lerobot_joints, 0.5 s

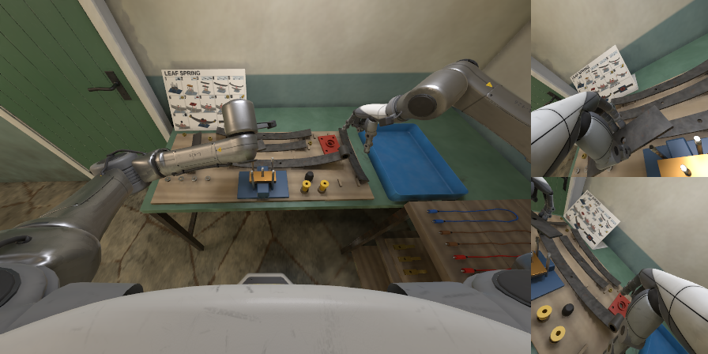R joints 37 74 -27 111 -109 67 -159, 573 -300 274, 0 0 -100, 94 34 0, 68, tips 9 -7 134, 16 107 136, 7 47 80, -10 43 72. L joints 53 32 -60 122 25 -115 96, 591 85 219, 2 2 -100, -94 -35 -2, 32, tips 15 -27 134, 25 -74 135, 7 -77 135, -12 -46 60. Torso joints 799. Base. Head 0 55. Camera 129 -2 687, 57 0 -82, 0 -100 0
{"right_j1.pos": 37.4, "right_j2.pos": 73.8, "right_j3.pos": -27.2, "right_j4.pos": 111.3, "right_j5.pos": -109.2, "right_j6.pos": 67.1, "right_j7.pos": -158.9, "right_grip.pos": 65, "right_thumb_x.pos": 9.2, "right_thumb_y.pos": -6.9, "right_thumb_z.pos": 133.9, "right_index_x.pos": 16.4, "right_index_y.pos": 107.2, "right_index_z.pos": 135.8, "right_middle_x.pos": 6.8, "right_middle_y.pos": 46.8, "right_middle_z.pos": 80.2, "right_ring_x.pos": -10.4, "right_ring_y.pos": 43.3, "right_ring_z.pos": 71.6, "left_j1.pos": 52.5, "left_j2.pos": 32.4, "left_j3.pos": -59.9, "left_j4.pos": 122.2, "left_j5.pos": 25.1, "left_j6.pos": -114.7, "left_j7.pos": 96.0, "left_grip.pos": 31, "left_thumb_x.pos": 14.7, "left_thumb_y.pos": -27.0, "left_thumb_z.pos": 133.9, "left_index_x.pos": 25.0, "left_index_y.pos": -73.8, "left_index_z.pos": 134.7, "left_middle_x.pos": 6.5, "left_middle_y.pos": -76.9, "left_middle_z.pos": 135.4, "left_ring_x.pos": -11.5, "left_ring_y.pos": -46.4, "left_ring_z.pos": 60.1, "t1.pos": 799.3, "forward.pos": 0.0, "left.pos": 0.0, "turn_left.pos": 0.0, "pan.pos": -0.1, "tilt.pos": 54.9}

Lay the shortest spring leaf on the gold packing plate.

{"right_j1.pos": 37.4, "right_j2.pos": 73.8, "right_j3.pos": -27.2, "right_j4.pos": 111.3, "right_j5.pos": -109.2, "right_j6.pos": 67.0, "right_j7.pos": -158.8, "right_grip.pos": 65, "right_thumb_x.pos": 9.4, "right_thumb_y.pos": -7.1, "right_thumb_z.pos": 133.4, "right_index_x.pos": 16.4, "right_index_y.pos": 108.9, "right_index_z.pos": 134.9, "right_middle_x.pos": 6.1, "right_middle_y.pos": 46.8, "right_middle_z.pos": 80.3, "right_ring_x.pos": -10.4, "right_ring_y.pos": 44.1, "right_ring_z.pos": 71.2, "left_j1.pos": 62.1, "left_j2.pos": 33.2, "left_j3.pos": -71.7, "left_j4.pos": 125.4, "left_j5.pos": 31.9, "left_j6.pos": -106.5, "left_j7.pos": 100.3, "left_grip.pos": 17, "left_thumb_x.pos": 18.8, "left_thumb_y.pos": -63.8, "left_thumb_z.pos": 118.7, "left_index_x.pos": 23.4, "left_index_y.pos": -57.8, "left_index_z.pos": 129.6, "left_middle_x.pos": 5.9, "left_middle_y.pos": -57.9, "left_middle_z.pos": 127.4, "left_ring_x.pos": -11.5, "left_ring_y.pos": -46.4, "left_ring_z.pos": 60.0, "t1.pos": 799.7, "forward.pos": 0.0, "left.pos": 0.0, "turn_left.pos": 0.0, "pan.pos": -0.1, "tilt.pos": 54.9}
